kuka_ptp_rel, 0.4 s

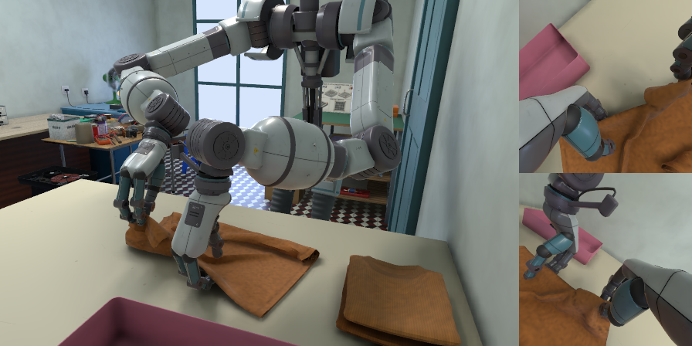R joints 75 38 -86 100 23 -54 67, 752 -45 918, 20 4 -98, 95 25 20, 0, tips 22 50 151, 30 70 154, 6 70 153. L joints 52 16 -32 75 30 -97 30, 741 133 858, -49 -4 -87, -87 -7 49, 34, tips 21 -31 153, 30 -85 155, 5 -85 155. Torso joints 552. Base. Camera 1207 520 1245, -82 -49 -31, -52 85 3

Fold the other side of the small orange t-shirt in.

L: PTP_REL {A1 -0.04, A2 0.55, A3 0.32, A4 -0.08, A5 0.29, A6 0.14, A7 -0.56}
L: GRIP(33.9)
